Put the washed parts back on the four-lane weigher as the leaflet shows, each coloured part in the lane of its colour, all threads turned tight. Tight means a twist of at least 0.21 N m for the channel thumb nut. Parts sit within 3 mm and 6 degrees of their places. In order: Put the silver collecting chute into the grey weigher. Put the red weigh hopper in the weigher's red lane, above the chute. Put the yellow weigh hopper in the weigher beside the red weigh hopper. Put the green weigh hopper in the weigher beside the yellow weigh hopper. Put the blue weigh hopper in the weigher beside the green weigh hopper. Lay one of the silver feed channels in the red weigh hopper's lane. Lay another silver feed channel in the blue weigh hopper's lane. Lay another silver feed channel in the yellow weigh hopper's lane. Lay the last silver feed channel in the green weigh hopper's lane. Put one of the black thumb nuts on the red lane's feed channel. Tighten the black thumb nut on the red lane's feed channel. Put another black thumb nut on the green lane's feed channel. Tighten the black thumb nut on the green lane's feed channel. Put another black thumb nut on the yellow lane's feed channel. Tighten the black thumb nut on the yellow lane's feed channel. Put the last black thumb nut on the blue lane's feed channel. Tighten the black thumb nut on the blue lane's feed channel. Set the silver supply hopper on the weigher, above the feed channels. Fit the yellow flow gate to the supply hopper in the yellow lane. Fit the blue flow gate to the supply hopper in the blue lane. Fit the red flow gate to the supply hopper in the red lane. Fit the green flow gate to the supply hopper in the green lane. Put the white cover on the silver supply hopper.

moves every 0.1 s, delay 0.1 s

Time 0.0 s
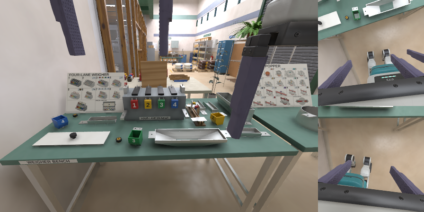C525 R548532288500600500599500489128e601483238 L485502301500600500599500489128e440471253 E506525

hold
R500498500 L500498500
R500494500e500494500 L500494500e500494500
R500489500e500488500 L500489500e499487500
R500484500e501482500 L500484500e499482499
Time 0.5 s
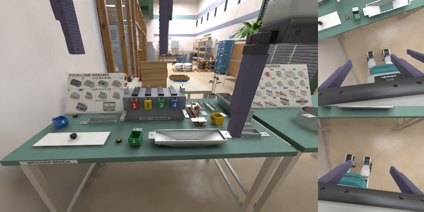C525 R548531288500600500599500489128e601483238 L485502301500600500599500489128e440471253 E506525

R500479500e500480500 L500479500e500480500
R500474500e499478500 L500474500e505479499
R500475500e499479500 L500475500e506479497
R500479500e500480500 L500479500e503479498
